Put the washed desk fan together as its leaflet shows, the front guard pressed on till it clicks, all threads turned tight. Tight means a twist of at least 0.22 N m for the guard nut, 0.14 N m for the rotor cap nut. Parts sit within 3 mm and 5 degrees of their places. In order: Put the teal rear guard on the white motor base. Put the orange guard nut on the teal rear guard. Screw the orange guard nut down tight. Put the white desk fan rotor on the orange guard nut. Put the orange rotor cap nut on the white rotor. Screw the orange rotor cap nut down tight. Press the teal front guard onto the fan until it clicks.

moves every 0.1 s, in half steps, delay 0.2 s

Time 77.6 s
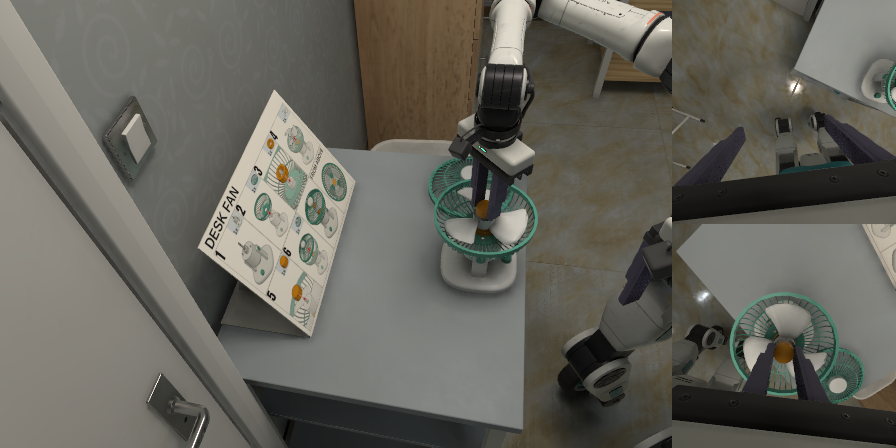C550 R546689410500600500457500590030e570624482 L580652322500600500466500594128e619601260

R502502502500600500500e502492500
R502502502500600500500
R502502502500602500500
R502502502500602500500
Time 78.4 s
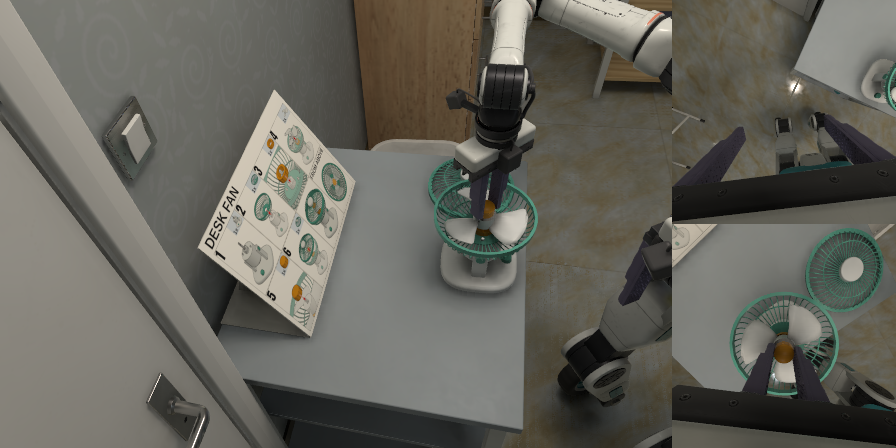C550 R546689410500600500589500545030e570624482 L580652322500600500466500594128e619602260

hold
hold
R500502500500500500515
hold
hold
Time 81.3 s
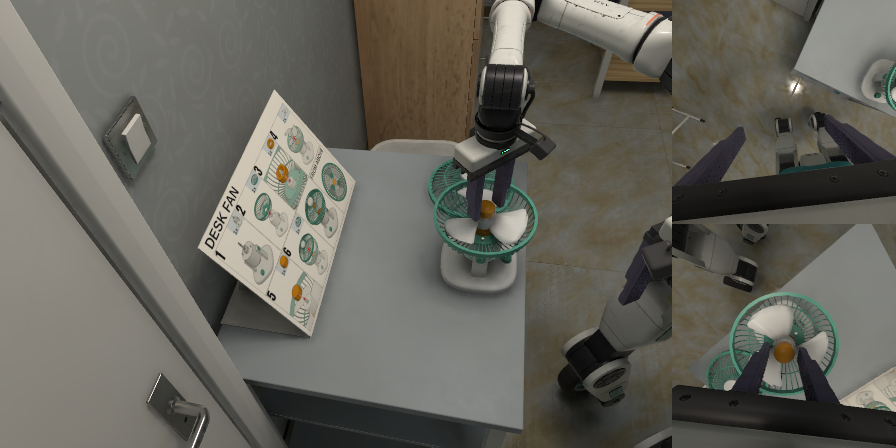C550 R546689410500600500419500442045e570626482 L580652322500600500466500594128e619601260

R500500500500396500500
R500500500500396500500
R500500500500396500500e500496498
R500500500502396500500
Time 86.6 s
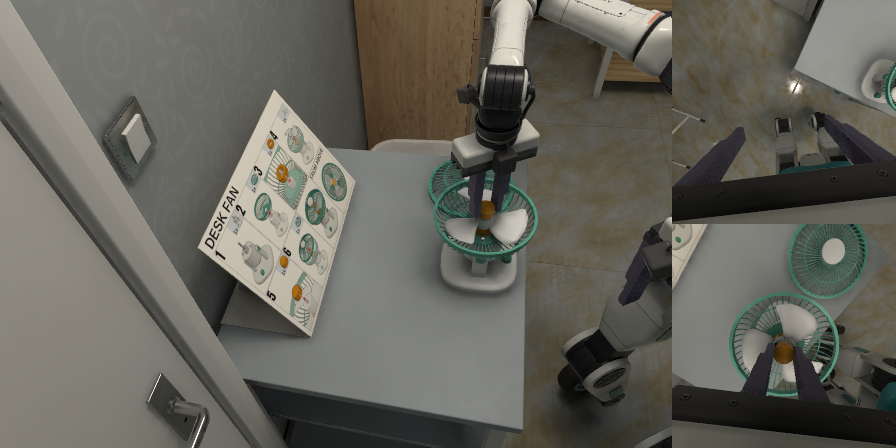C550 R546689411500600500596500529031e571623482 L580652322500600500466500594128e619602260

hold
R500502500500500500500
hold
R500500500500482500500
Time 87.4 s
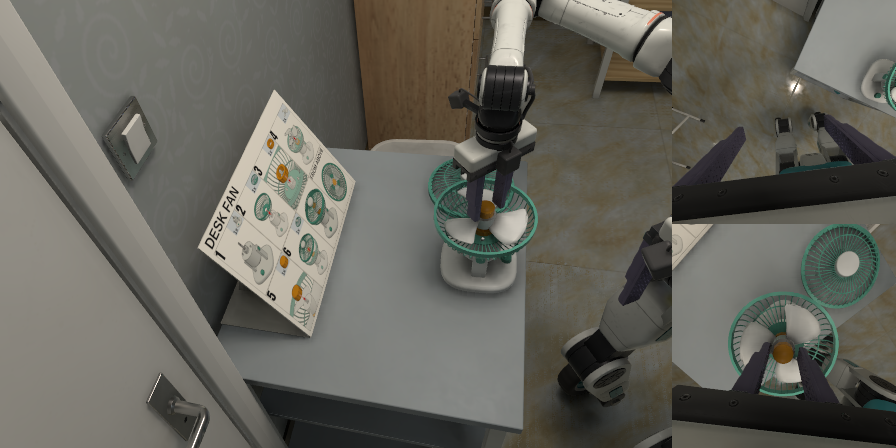C550 R547689410500600500584500555045e571623482 L580652322500600500466500594128e619602260

R498500500500466500500
R500500500500468500500
R500500500500466500500
R500500500500454500500e500496498
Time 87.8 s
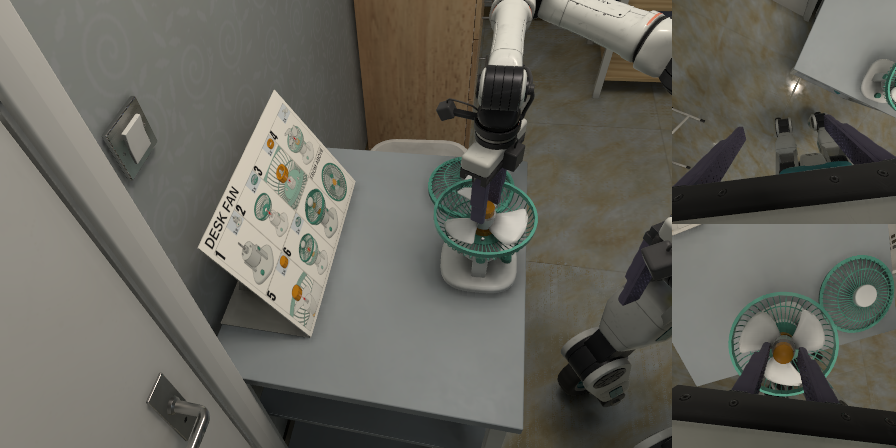C550 R546689411500600500560500580045e570624482 L580652322500600500466500594128e619601260

R500500500500428500500
R500500498500406500500
R500502500500398500500
R500500500500398500500e503496503
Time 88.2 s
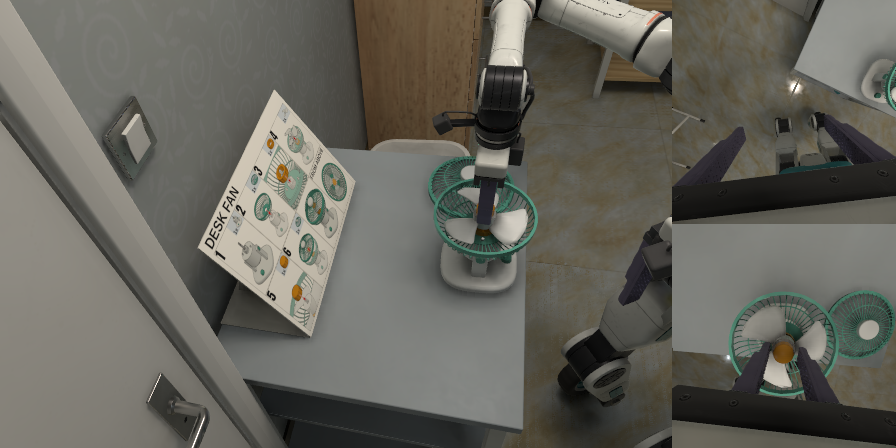C550 R546689410500600500518500598045e570624481 L580652322500600500466500594128e619601260

R500500500500398500500
R500500500500396500500
R500500500500396500500
R500500500500398500500
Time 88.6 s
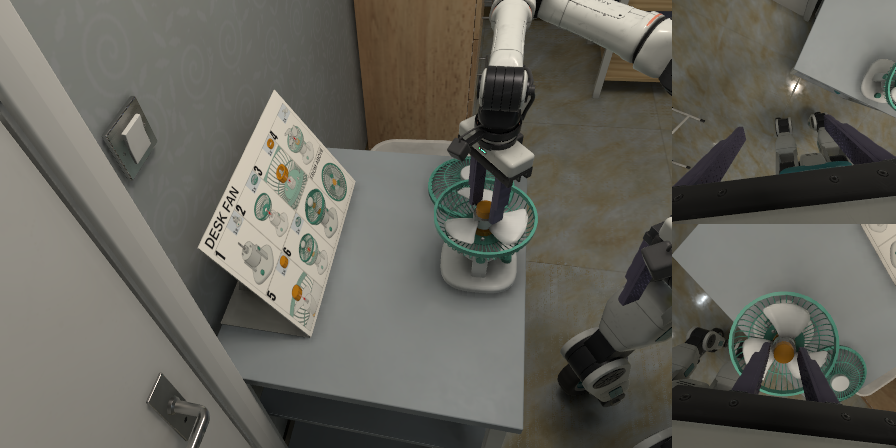C550 R546690410500600500443500582045e570624481 L580652322500600500466500594128e619602260

R500500500500398500500
R500500500500396500500e500500500
R500500500500396500500
R500500500500398500500
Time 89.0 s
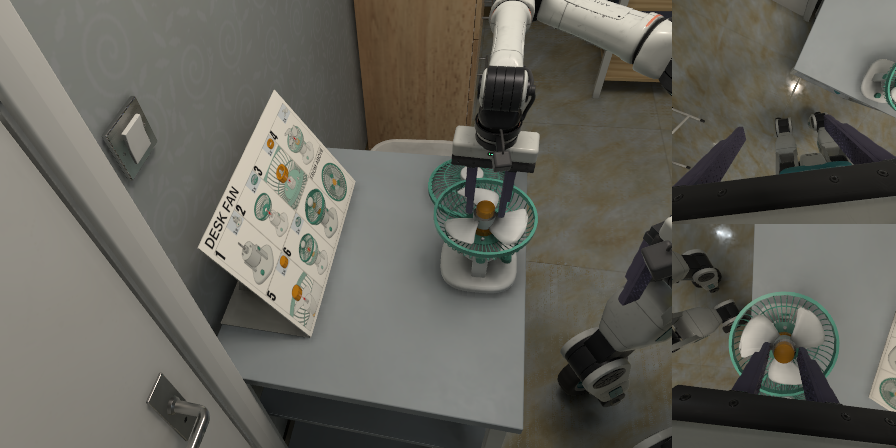C550 R546690410500600500401500517045e570626481 L580652322500600500466500594128e619602260

R500500500500398498500e500496498
R500500500500396498500
R500500500500396500500
R500500502500396500500
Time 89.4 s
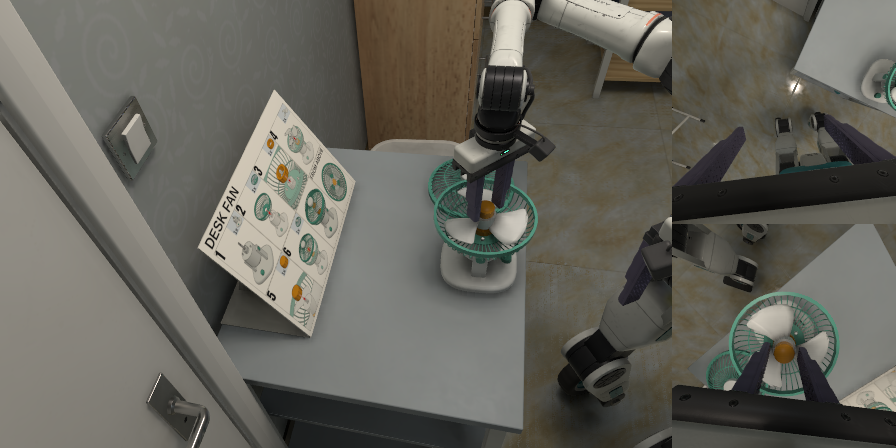C550 R546689410500600500419500442045e570625482 L580652322500600500466500594128e619601260

R500500500500396500500
R500500500500398500500
R500500500500398500500e500496498
R502500500500396500500
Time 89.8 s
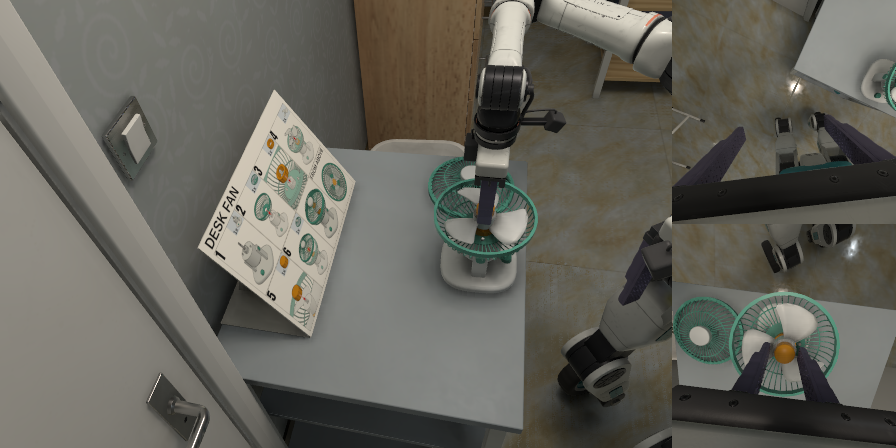C550 R546689410500600500485500401045e570626482 L580652322500600500466500594128e619601260

R500500498500396502500
R500502500500414500500
R500500500500454500500
hold
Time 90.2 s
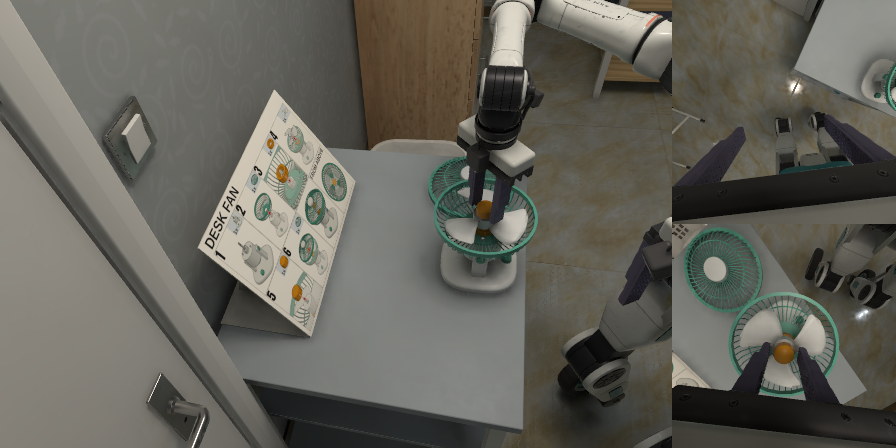C550 R546690410500600500559500419045e570626482 L580652322500600500466500594128e619602260

hold
R500500500500500500460
R500500500500500500460
R500500500500500500460
hold
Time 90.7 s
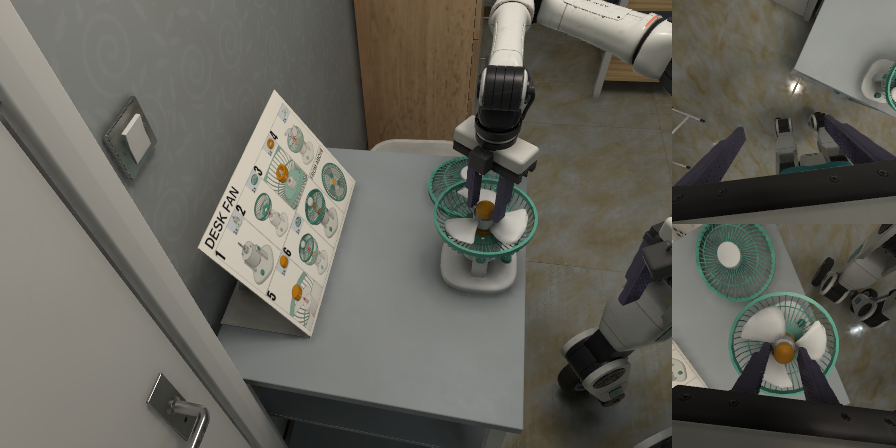C550 R546690410500600500568500427045e570627482 L580652322500600500466500594128e619602260

R500500500500500500462
hold
R500500500500518500500
R500500500500558500500
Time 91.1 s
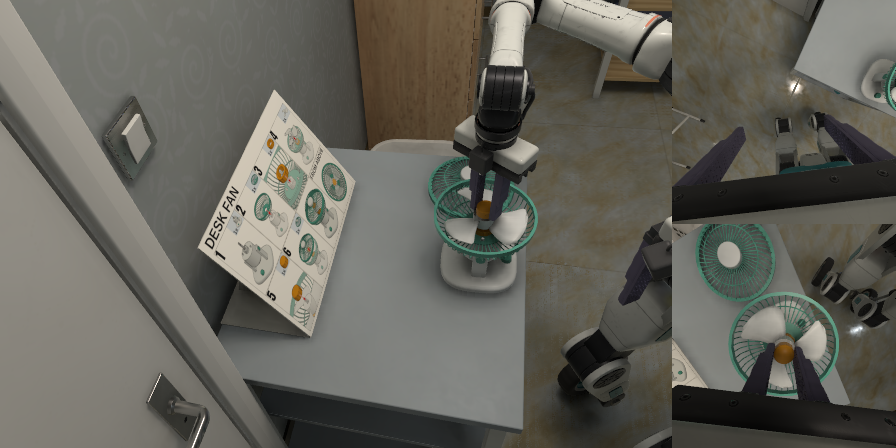C550 R546689410500600500568500427030e570627482 L580652322500600500466500594128e619602260

R500502500500590500500e500494498
R500502500500602500500
R500502500500604500500
R500502500500604500500
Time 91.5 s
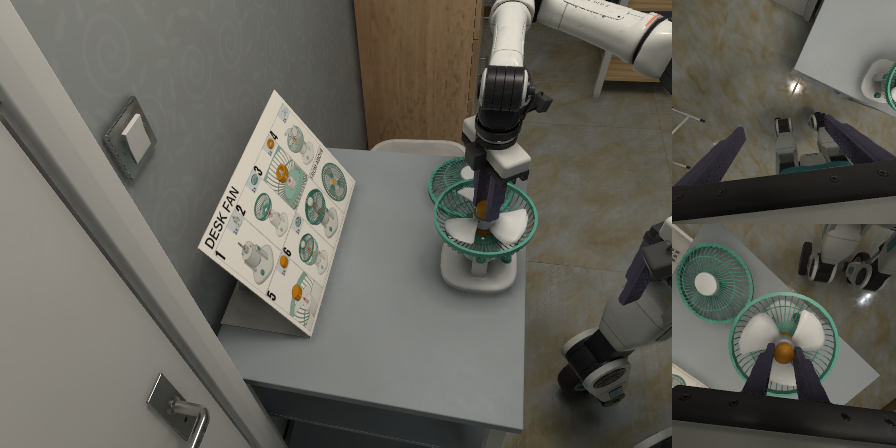C550 R546690410500600500526500403030e570626482 L580652322500600500466500594128e619602260

R500502502500602500500e502494502
R500502502500602500500
R500502502500604500500
R500502502500604500500
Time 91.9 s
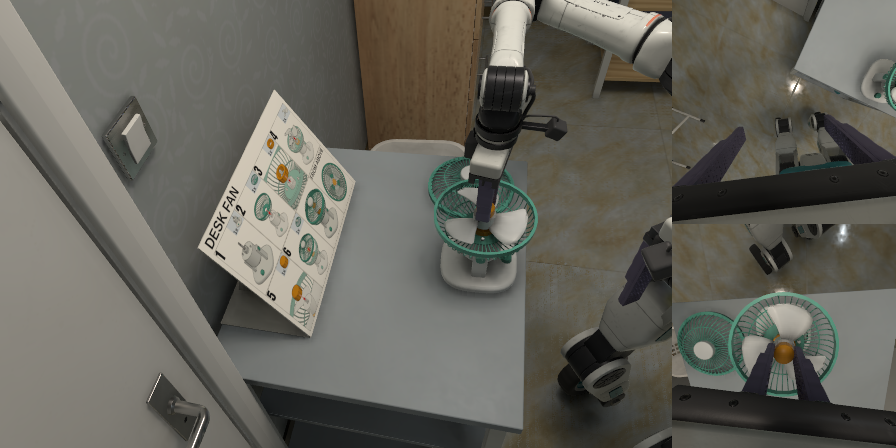C550 R546690410500600500449500414030e570626482 L580652322500600500466500594128e619602260

R500502502500604500500
R500502502500604500500e503492503
R500502502500592500500
R500502502500566500500
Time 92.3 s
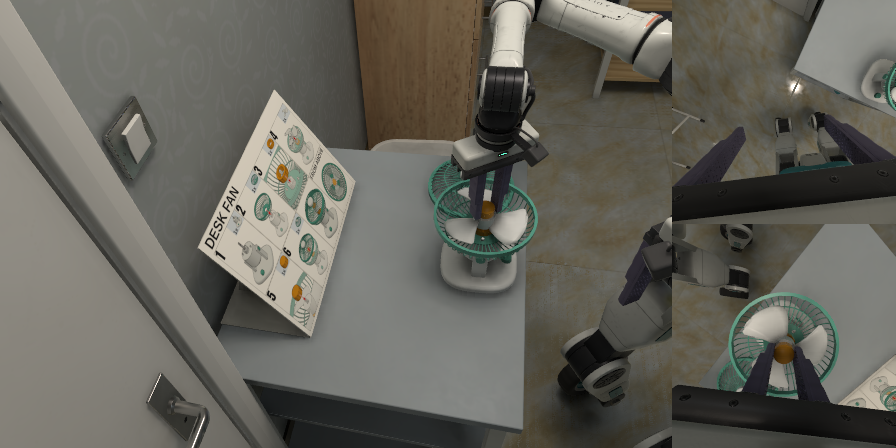C550 R546690410500600500403500476030e570626481 L580652322500600500466500594128e619602260

R500502502500544500500
R500502502500536500500
R500502502500534500500
R500502502500534500500
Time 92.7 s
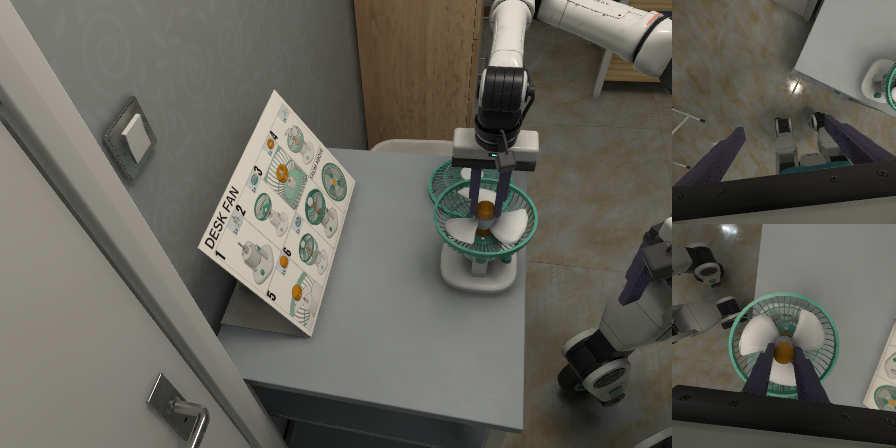C550 R546690410500600500403500523030e570625481 L580652322500600500466500594128e619601260

R500502502500544500500
R500502502500572500500
R500502502500594500500
R500502502500602500500e502494502
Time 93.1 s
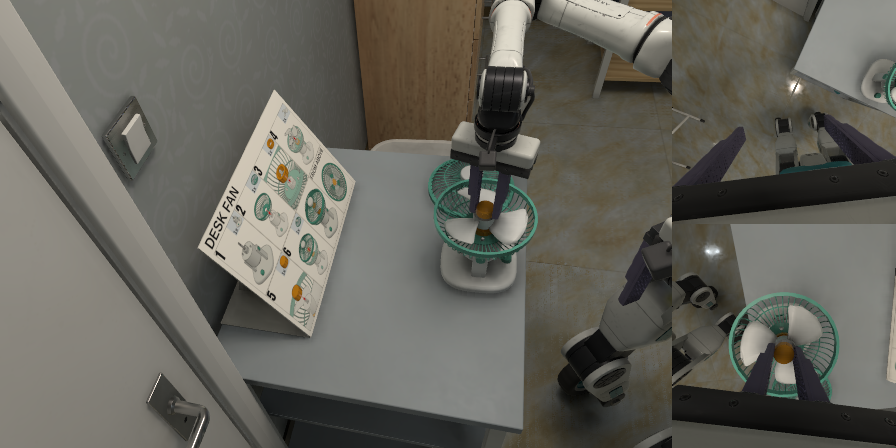C550 R546690410500600500416500554030e570625481 L580652322500600500466500594128e619601260

R502502502500604500500
R502502502500604500500
R502502502500602500500
R502502502500602500500
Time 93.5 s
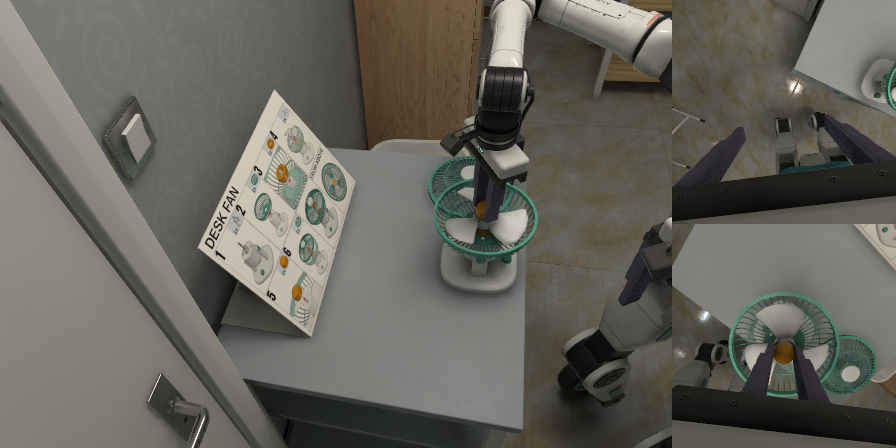C550 R546690410500600500478500598030e570624481 L580652322500600500466500594128e619602260

R502502502500604500500e502492502
R502502502500604500500
R502502500500604500500
R502502500500604500500
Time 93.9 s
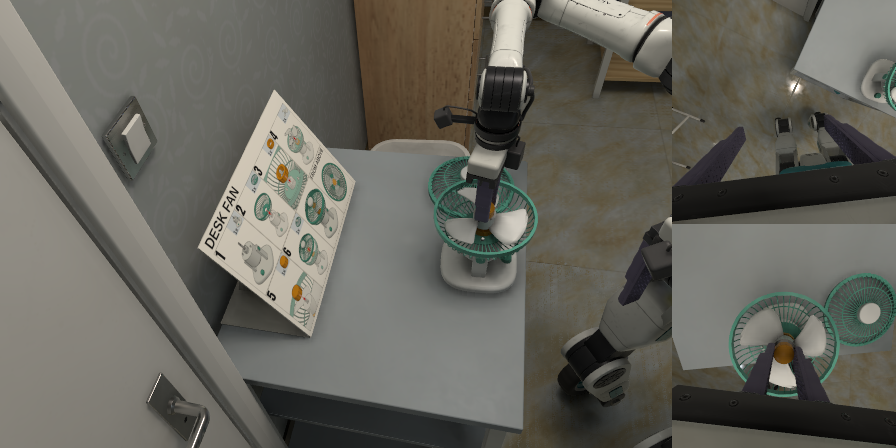C550 R546690410500600500554500584030e570624481 L580652322500600500466500594128e619602260

R502502500500586500500
R502502500500546500500
hold
hold
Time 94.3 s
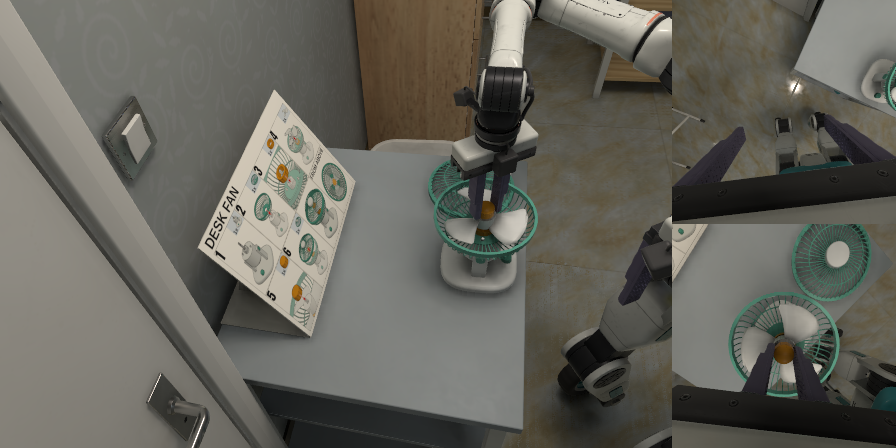C550 R546690410500600500595500531030e570624481 L580652322500600500466500594128e619602260

R500502500500498500515
hold
hold
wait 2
R500500500
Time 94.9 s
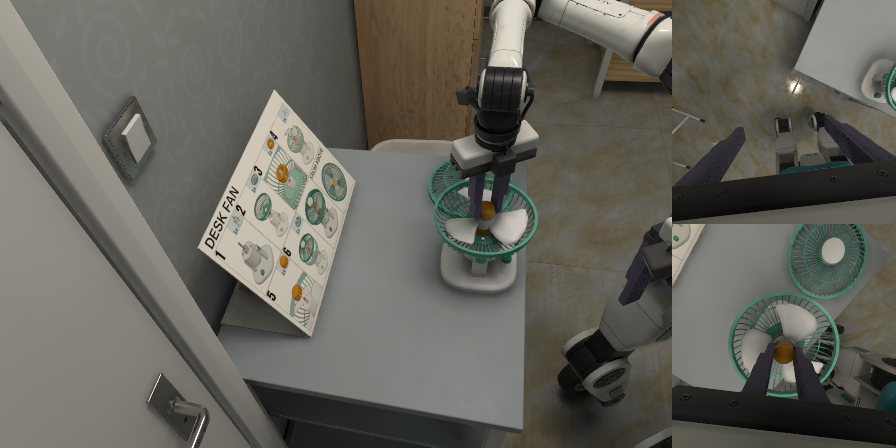C550 R546690410500600500596500529030e570624481 L580652322500600500466500594128e619602260

R500500500500498500500
R500500500500466500500
R500500500500424500500e503494503
R500498500498404500500
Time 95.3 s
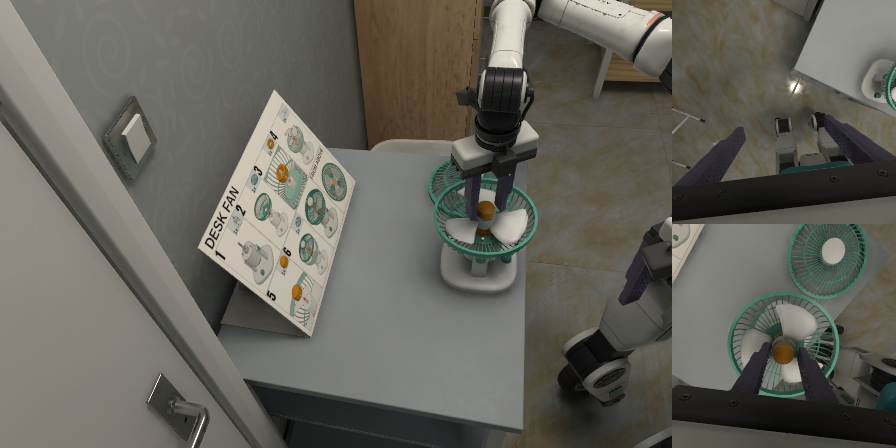C550 R546690411500600500596500530045e570624481 L580652322500600500466500594128e619602260

R500498498498400500500
R500500500500400500500
R500500500500400500500
R500500500500400500500
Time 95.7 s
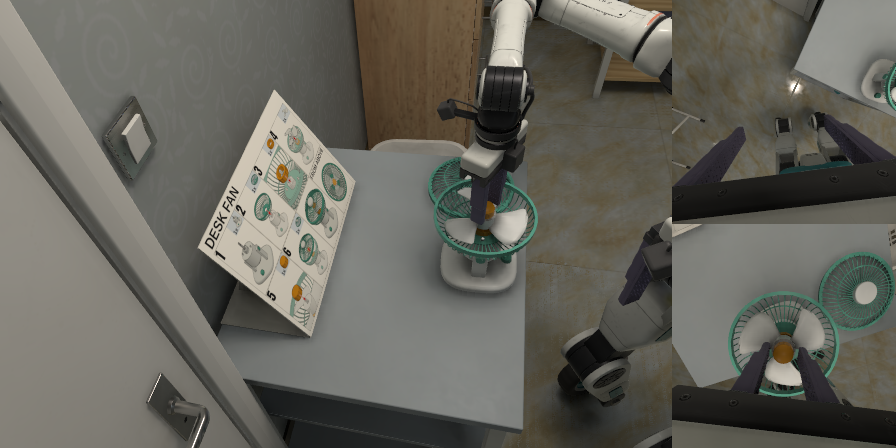C550 R546690410500600500557500582045e571624482 L580652322500600500466500594128e619602260

R500500500500400502500e500500500
R500500500500400500500
R500500500500400500500
R500502500500400500500e500498498
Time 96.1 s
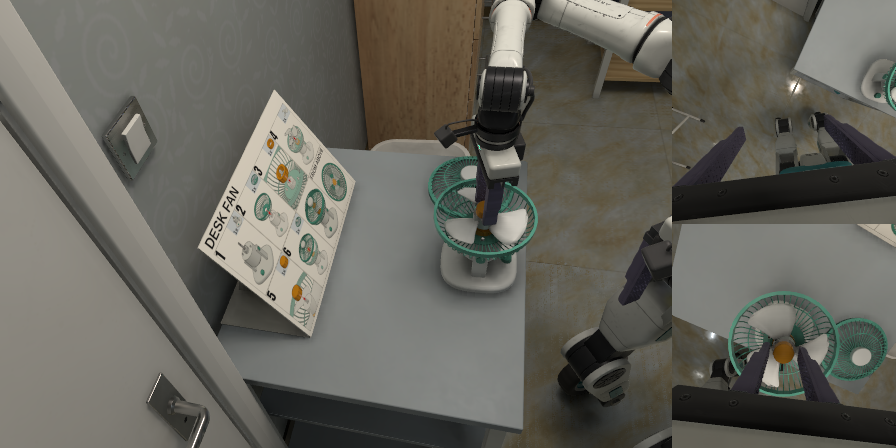C550 R546690410500600500484500599045e570625482 L580652322500600500466500594128e619602260

R500500500500400500500
R500498500500400500500
R500500500500400500500
R500502500500400500500
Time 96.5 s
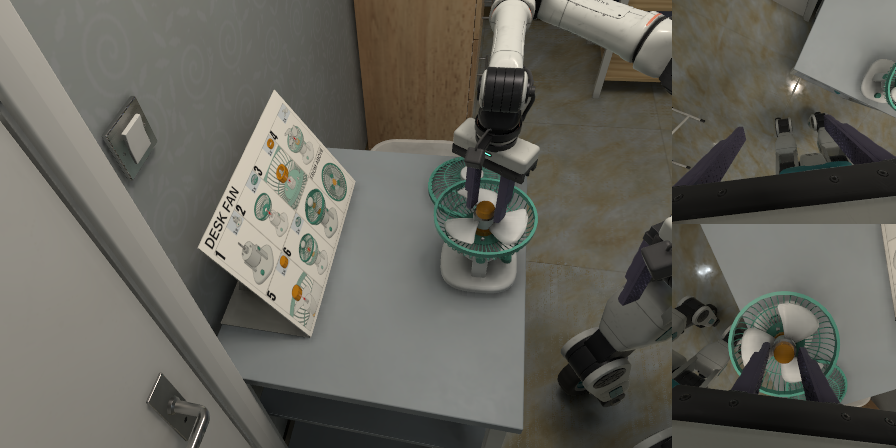C550 R546690410500600500420500559045e570625481 L580652322500600500466500594128e619602260

R500500500500400500500e500498498
R500500500500400500500
R500500500500400500500
R500500500500400500500
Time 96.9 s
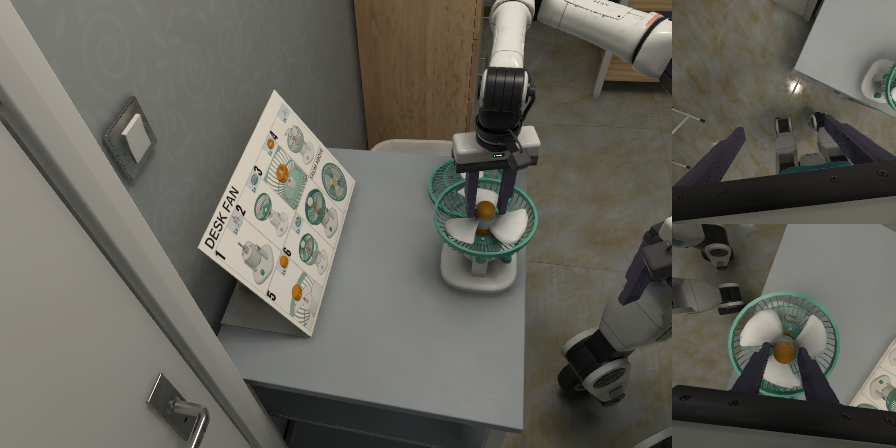C550 R546690410500600500401500487045e570625482 L580652322500600500466500594128e619602260

R500500500500400500500
R500500500502400500500e497496497
R500500500502402500500
R500500500500434500500
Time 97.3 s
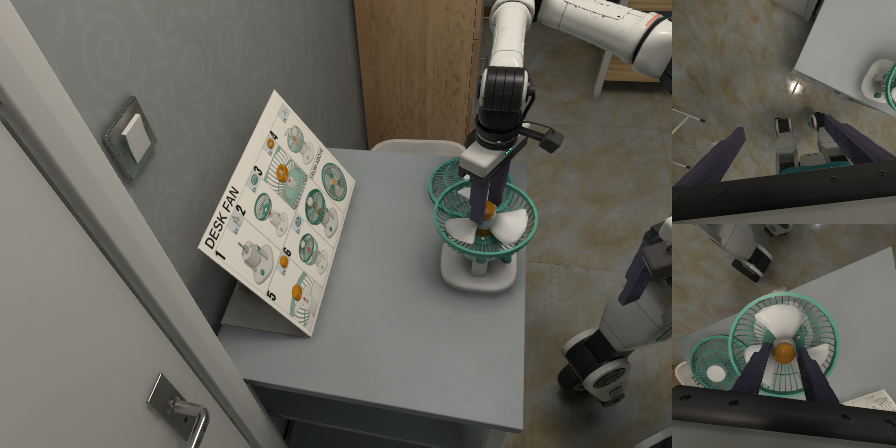C550 R546690410500600500438500421045e570626482 L580652322500600500466500594128e619602260

R500500500500476500500
R500500500500496500500
R500500500500500500460
R500500500500500500460
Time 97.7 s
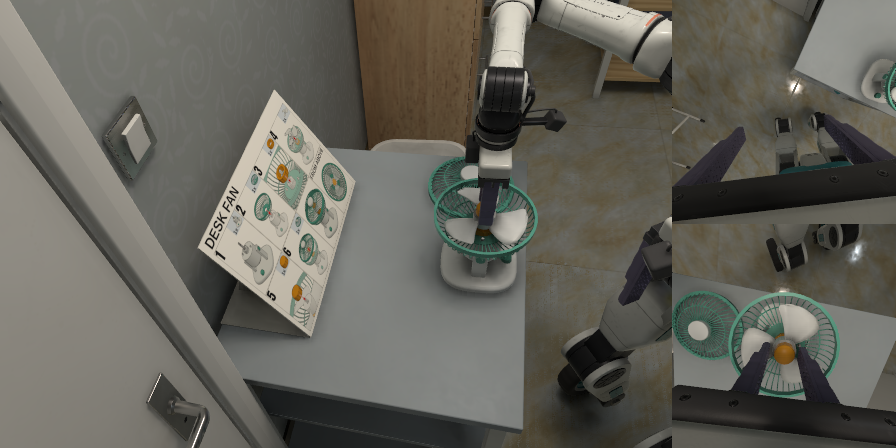C550 R546690410500600500482500402045e570626482 L580652322500600500466500594128e619601260

R500500500500500500460
hold
R500500500500500500465
hold
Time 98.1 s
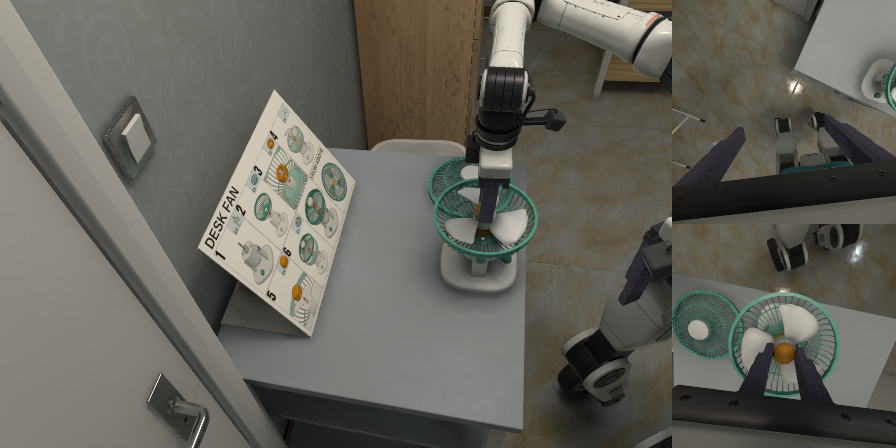C550 R546690410500600500483500401031e570626482 L580652322500600500466500594128e619601260

R500500500500504500500
R500500500500536500500
R500500500500576500500
R500502502500598500500e502494502
R500502502500602500500
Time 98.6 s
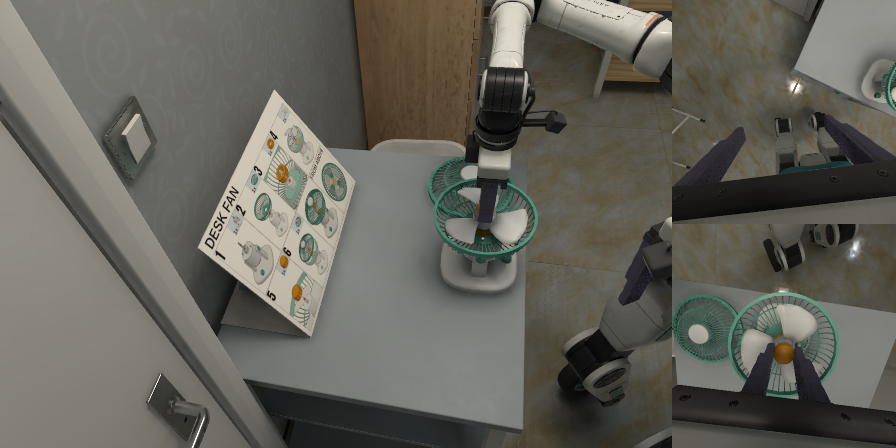C550 R546690410500600500471500404031e570626481 L580652322500600500466500594128e619601260

R500502502500602500500
R500502502500602500500
R500502502500602500500
R500502502500602500500e502492502
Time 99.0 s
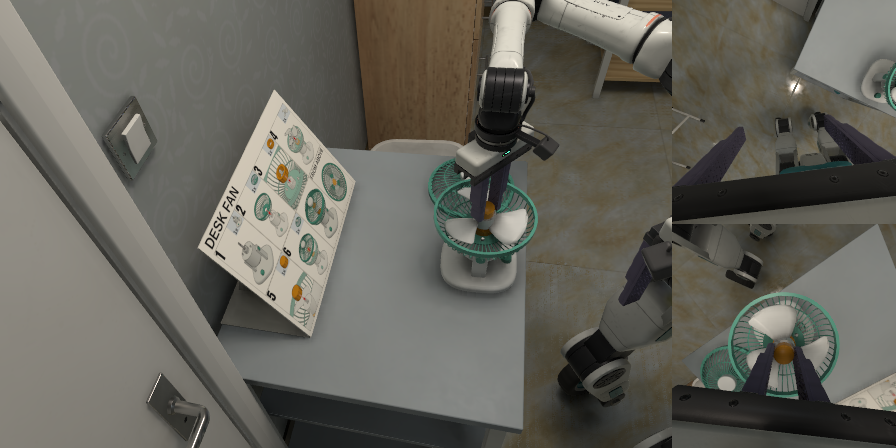C550 R546690410500600500413500450031e570626481 L580652322500600500466500594128e619602260

R500502502500602500500
R500502502500602500500
R500502502500602500500
R500504502500602500500
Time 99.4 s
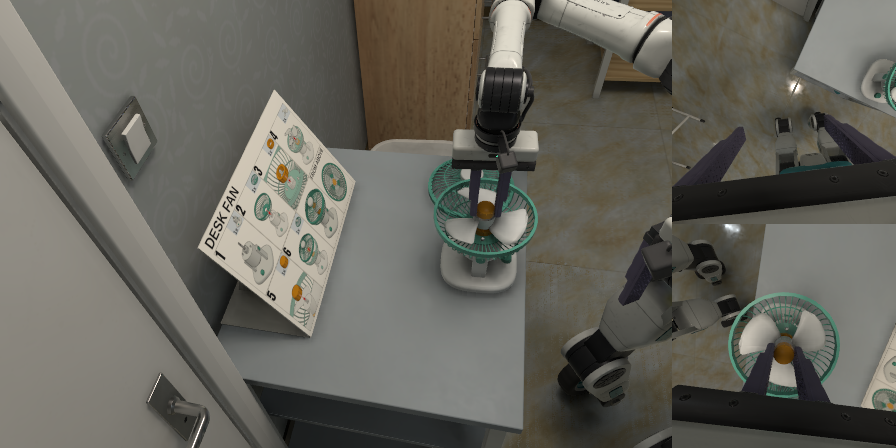C550 R546690410500600500403500526031e570625481 L580652322500600500466500594128e619602260

R502504502500602502500
R502506502502602500500e500496500
R502508502500602500500
R502508502502602500500
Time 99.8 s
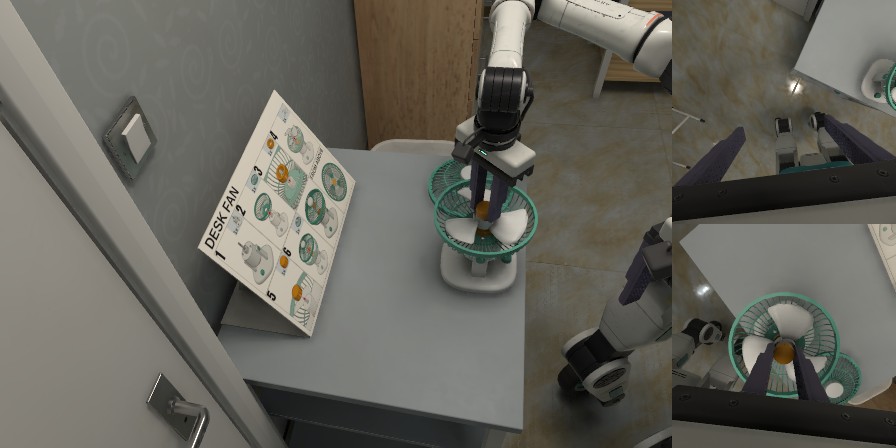C550 R546690410500600500450500587031e570625482 L580652322500600500466500594128e619602260

R502508502500580498500
R502510502500552498500
R502510502502540498500
R502510502500538498500
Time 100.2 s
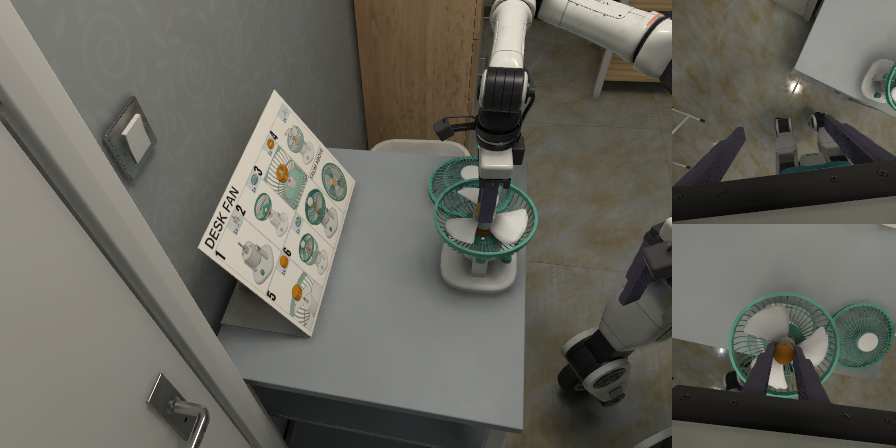C550 R546690410499600500519500598031e571625482 L580652322500600500466500594128e619602260

R502510502500536498500e502494502
R502510500502536498500
R502510500500538498500
R502510500500538498500
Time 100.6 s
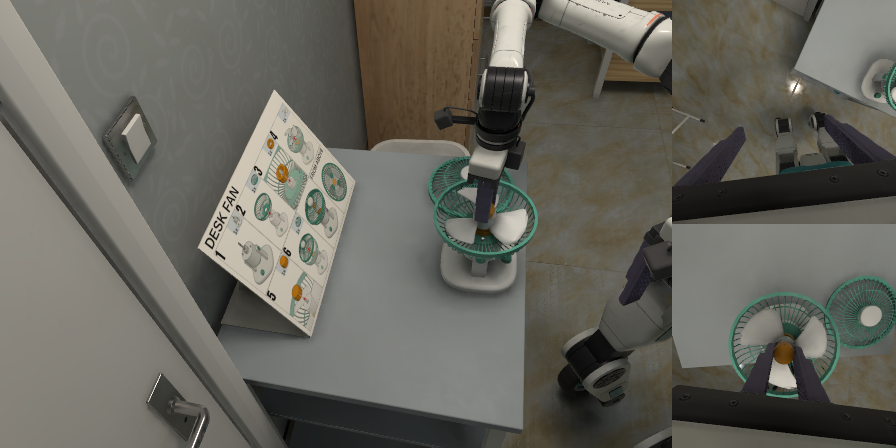C550 R546690410499600500546500589031e571624482 L580652322500600500466500594128e619602260

R500510502500538500500
R500508502500538500500
R500508502500526498500
hold
